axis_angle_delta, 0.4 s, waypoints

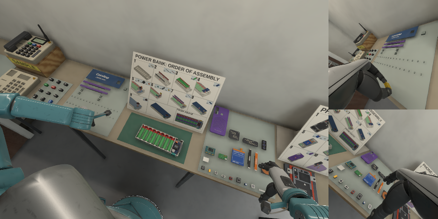R 400 -430 1007, 0 0 -100, 100 0 0, 96, tips 15 -12 123, 21 106 124, 4 106 125. L 422 311 925, -1 -1 -100, -48 -88 2, 7, tips 16 -30 124, 16 -61 125, 7 -44 63. Base. Camera 202 -95 1620, 50 13 -86, 33 -94 5

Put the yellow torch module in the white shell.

right position: 0.0 0.0 -0.1; rotation: 0.35 0.91 0.22 0.1; thumb: 0.0 0.0 0.0
left position: 2.0 -8.8 2.0; rotation: -0.07 0.05 -1.00 34.0; gripper: 0.0; thumb: 0.0 -0.7 -0.2; index: 0.1 0.7 -0.2; middle: 0.0 0.0 0.0
base: 0.0 0.1 0.0
